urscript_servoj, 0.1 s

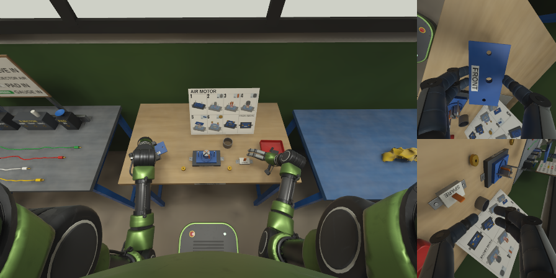R joints 24 -6 100 20 -76 -97, 505 -236 120, 48 73 -49, -6 58 81, 27, tips 0 -23 145, 12 21 146, -12 22 146. L joints 4 -14 120 -19 -50 -152, 499 281 172, 32 5 -95, 85 42 31, 53, tips 0 35 145, 12 -35 146, -12 -35 146. Torso joints 816. Base. Head 0 58. Camera 101 0 927, 53 0 -85, 0 -100 0
servoj([0.4145, -0.1079, 1.7457, 0.3509, -1.3318, -1.6853]) # right
rq_move(200) # right
set_thumb([0.000, -0.023, 0.145]) # right
set_index([0.012, 0.021, 0.146]) # right
set_middle([-0.012, 0.022, 0.146]) # right
servoj([0.0699, -0.2432, 2.0897, -0.3340, -0.8775, -2.6497]) # left
rq_move(148) # left
set_thumb([0.000, 0.035, 0.145]) # left
set_index([0.012, -0.035, 0.146]) # left
set_middle([-0.012, -0.035, 0.146]) # left
set_torso([0.816])
set_base([0.000, 0.000, 0.0000])
set_head([-0.0006, 1.0135])

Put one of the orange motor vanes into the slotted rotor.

servoj([0.2375, -0.0515, 1.8077, 0.0344, -1.3597, -1.9009]) # right
rq_move(211) # right
set_thumb([0.000, -0.018, 0.144]) # right
set_index([0.012, 0.019, 0.145]) # right
set_middle([-0.012, 0.019, 0.145]) # right
servoj([0.0702, -0.2437, 2.0915, -0.3330, -0.8786, -2.6505]) # left
rq_move(177) # left
set_thumb([0.000, 0.015, 0.140]) # left
set_index([0.012, -0.017, 0.142]) # left
set_middle([-0.012, -0.017, 0.143]) # left
set_base([0.000, 0.000, 0.0002])
